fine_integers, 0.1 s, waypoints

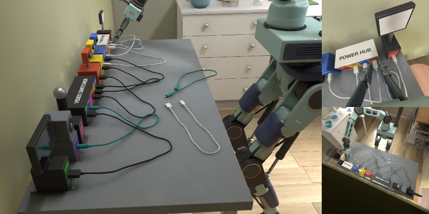R 692 -329 855, 58 -1 -81, -2 -100 -1, 22. Base. Camera 516 1093 1313, -2 -86 -51, -100 3 -2
69226,-32905,85506,-29906,351,-9581,2224,0,0,0

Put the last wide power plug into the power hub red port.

68227,-32871,87506,-29870,272,-9516,2156,45,-7,7
